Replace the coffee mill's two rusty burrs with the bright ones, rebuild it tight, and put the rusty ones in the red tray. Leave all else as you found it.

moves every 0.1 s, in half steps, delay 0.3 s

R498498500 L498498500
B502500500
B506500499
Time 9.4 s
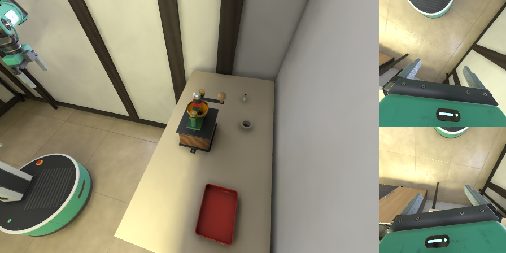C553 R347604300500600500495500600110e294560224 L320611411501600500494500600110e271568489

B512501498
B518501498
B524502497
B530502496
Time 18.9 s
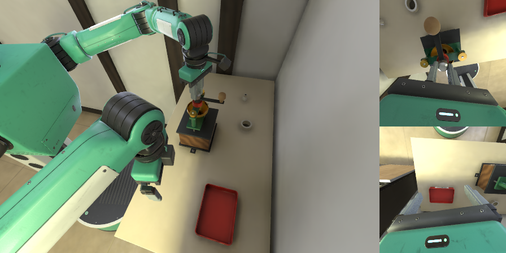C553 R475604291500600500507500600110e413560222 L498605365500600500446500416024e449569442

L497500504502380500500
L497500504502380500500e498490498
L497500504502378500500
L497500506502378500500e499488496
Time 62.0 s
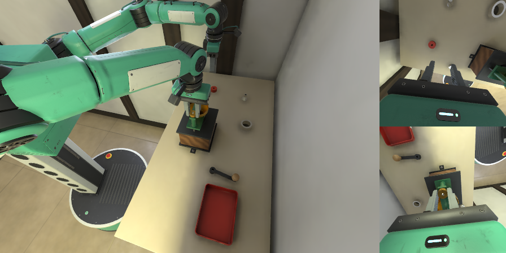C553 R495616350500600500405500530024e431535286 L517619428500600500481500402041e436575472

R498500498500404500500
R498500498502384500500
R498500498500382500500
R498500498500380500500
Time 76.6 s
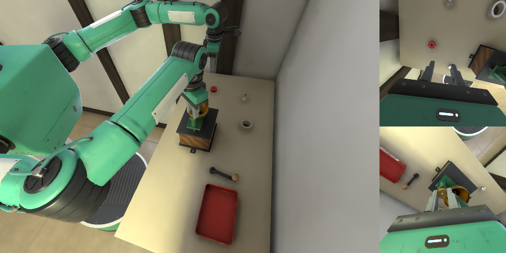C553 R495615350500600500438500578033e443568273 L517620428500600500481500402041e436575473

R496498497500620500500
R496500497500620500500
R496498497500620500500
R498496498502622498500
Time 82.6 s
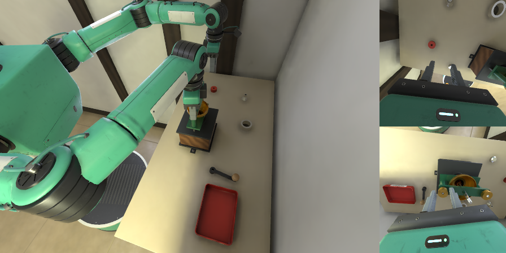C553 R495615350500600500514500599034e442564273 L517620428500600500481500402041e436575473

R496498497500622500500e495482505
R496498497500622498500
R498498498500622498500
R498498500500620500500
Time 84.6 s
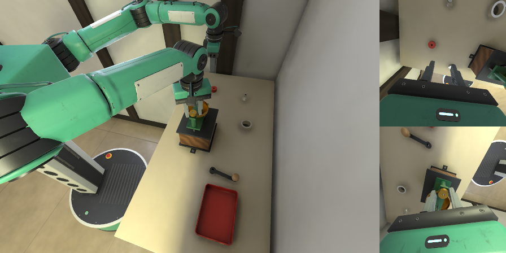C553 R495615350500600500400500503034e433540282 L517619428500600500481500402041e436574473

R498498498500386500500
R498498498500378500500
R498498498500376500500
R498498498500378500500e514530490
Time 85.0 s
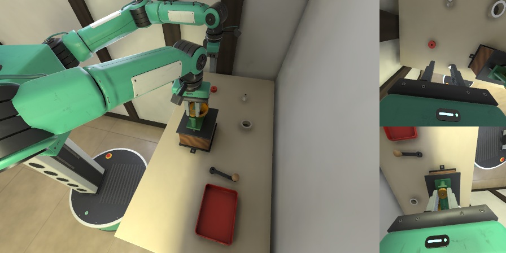C553 R495615350500600500400500501022e434542281 L517620428500600500481500402041e436575472

R498498498500380500500
R498496498500380500500
R498496498500378500500 L498498498
R498496498500378500500
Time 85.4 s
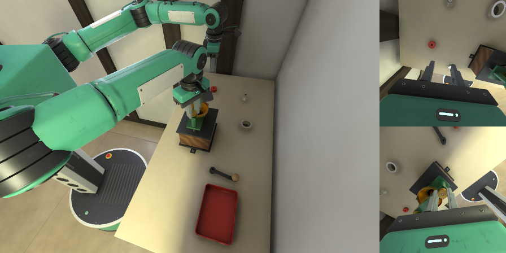C553 R495615350500600500438500422022e437547278 L517619428500600500481500402041e436574473

R498496498500378500500
R498496498500380500500e508524499
R498496498500380500500
R499496496500378500500
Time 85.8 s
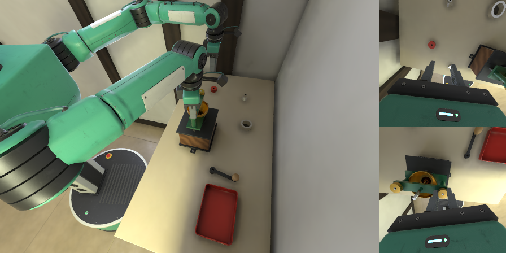C553 R495615350500600500512500401022e439552276 L517620428500600500481500402041e436574472

R499496496500378500500
R499496496500378500500
R499496496500378500500e506516503
R499496496498378500500
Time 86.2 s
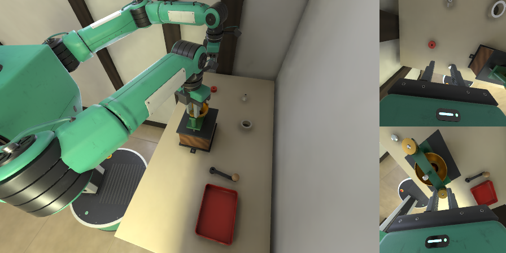C553 R495615350500600501590500457022e440558274 L517619428500600500481500402041e436575472

R499496496498380500500
R499498496500380500500
R499498496500378500500
R499500496500380500500
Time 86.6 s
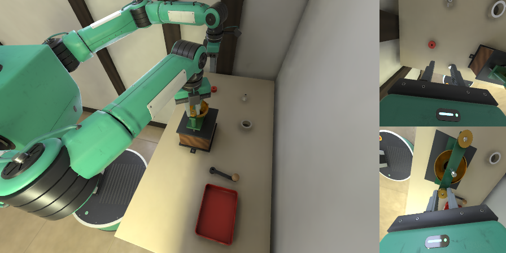C553 R495615350500600500594500533022e441561274 L517619428500600500481500402041e436575472

R500498498500380500500e505512507
R500498498500378500500
R498498498500378498500
R498500498500388498500
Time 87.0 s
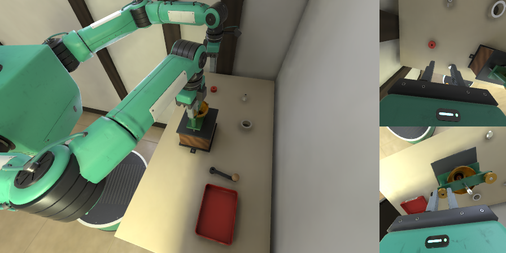C553 R494615350500600500533500594022e442565273 L517619428500600500481500402041e436575472

R498496498500430498500
R498492498500472500500
R498492498
hold
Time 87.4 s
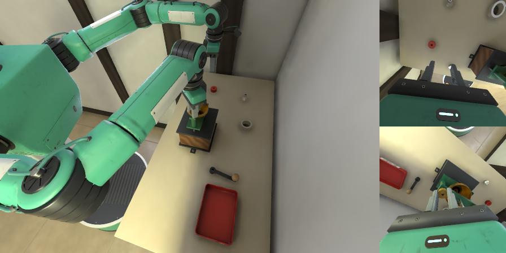C553 R495615350500600500444499583022e443568273 L517620428500600500481500402041e436575472

hold
hold
R498480498 L494492485500504498500
R498464498500502498500 L489484468500510498500
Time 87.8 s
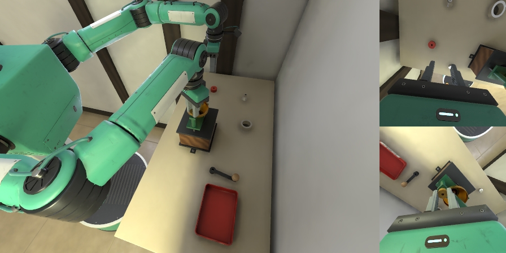C553 R495614350499600500439499579022e443568273 L517619428500600500481500402041e436575472

R493452491500510498500 L480470442500518500500
R487456480500520500500 L473460418500526500500
R480484462500536500500 L469452399500530500500e522476457
R472518449500552500500 L466448393500532500500e523474451
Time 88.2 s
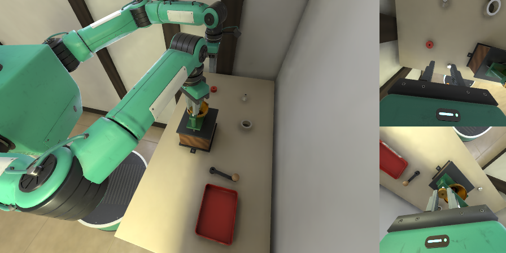C553 R494608350500600500441500581022e442564273 L516617421500600500474500403041e437573471

R464546429500572500500e481512424 L466448391500534500500e524474445
R458564416500590500500e473518408 L467450395500534500500e525474439
R453572407502598500500e468524403 L470454405500530500500e522476441
R451574406502600502500 L473462418500524500500
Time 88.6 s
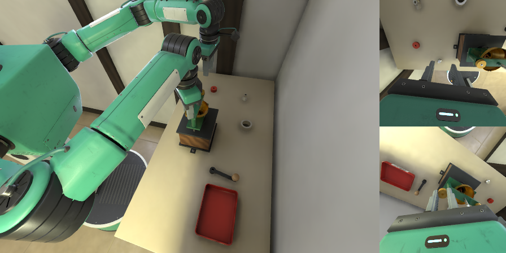C553 R490608342500600500468500595022e440563266 L510608402500600500455500411041e440569464

R449574406500602502500 L480476440500518500500
R451574408500602500500 L487496459500514500500
R453572409500602500500 L492522478
R453572407500602500500e444526421 L495540493
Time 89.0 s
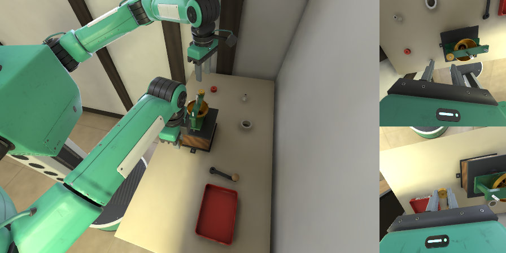C553 R481624322500600500538500592022e433568245 L504599383500600500437500422041e444564453

R453572409500600500500e441526427 L496540499
R454568413500598500500e440528433 L498528502
R457564420500590500500 L498514502
R463556433500576500500
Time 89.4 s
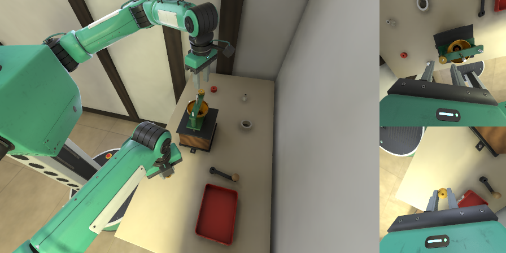C553 R470641302500600500591500541022e421574227 L503605379500600500434501425041e446566450

R472556451500556502500
R483554469500534500500
R492550486500516500500
R496542497
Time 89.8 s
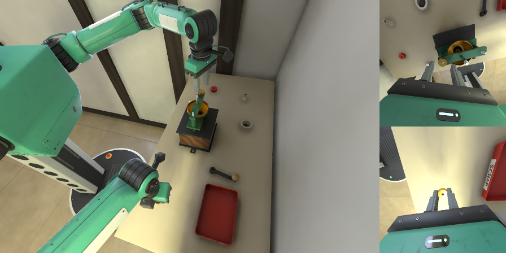C553 R462654286500600500598500481022e409580213 L503608379500600500434500425041e446568451

R500532502
R500522502e511504508
R498510502
hold
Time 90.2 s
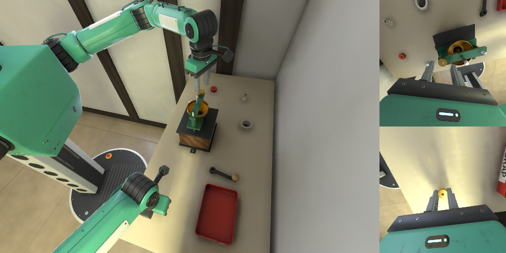C553 R461666283500600500595500470022e406586211 L503608379500600500434500425041e446568451

hold
hold
hold
hold
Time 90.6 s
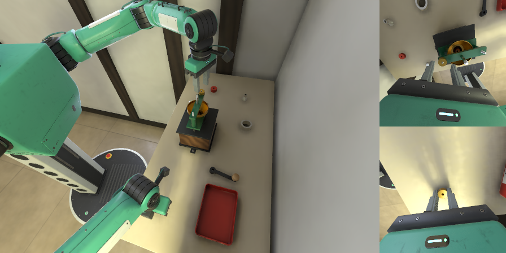C553 R460667283500600500595500470022e407585211 L503608379500600500434500425041e446567451

L497498504
hold
L499498504
hold
L498498502
hold
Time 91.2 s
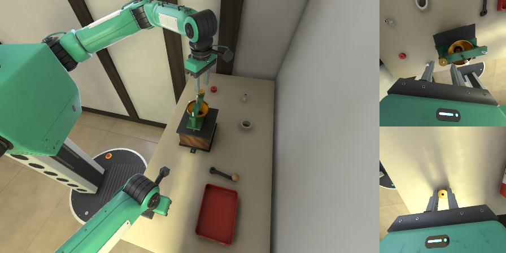C553 R460667283500600500595500470022e407586211 L503608379500600500434500425041e446567452

R498500502500500500520 L498502502
L498510500
R498498502 L498520500
L498526502
R500488502 L498524502
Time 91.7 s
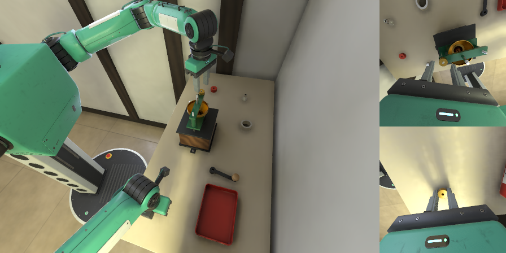C553 R460667283500600500595500470042e407586211 L503609379500600500434500425041e446568452

R500476502 L498516502
R497450504 L498508502
R499422508 L498504502
R501402518500500500503 L496502501500502500460
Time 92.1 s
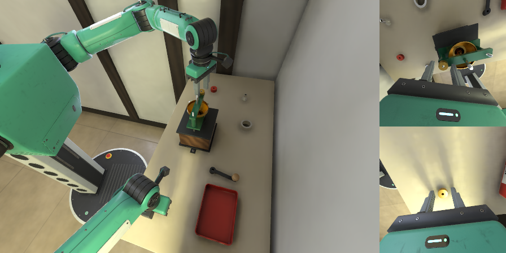C553 R461666283500600500595500470042e407585211 L503613379500600500434500425041e446570452

R502392533e517454519 L496502501500500500460
R504392545e524446526 L498500502498500500464
R508394550
R506404548 L500500502500500500500
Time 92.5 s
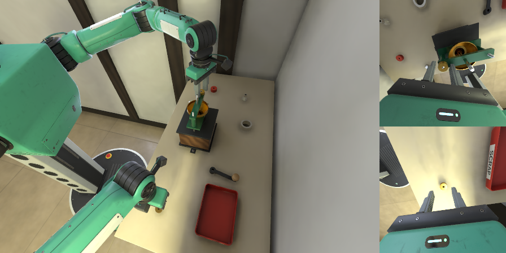C553 R461649286500600501595500470045e406580211 L503615379500600500433500425025e446571452

R503420539
R503440529
R503460519
R500480510
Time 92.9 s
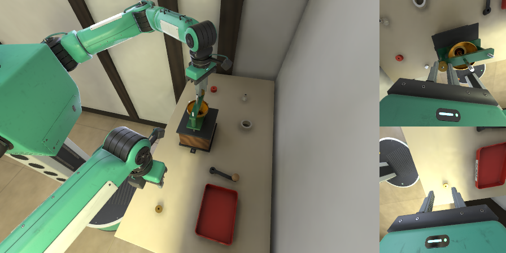C553 R462627295500600500595500470045e411569217 L503615379500600500434500425022e446571452

R499492504
hold
hold
hold
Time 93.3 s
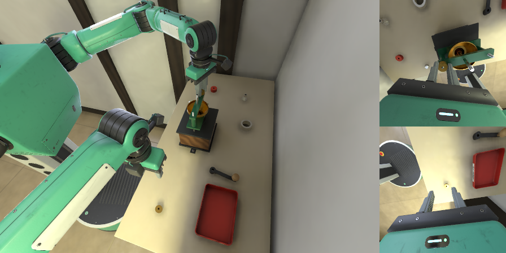C553 R463620299500600501595500470045e413565220 L503615379500600500434500425022e446571452

hold
R499498504
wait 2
R498500502
hold
L500500502500492500500
L500500502500452500500e501494496
L500500502500404500500
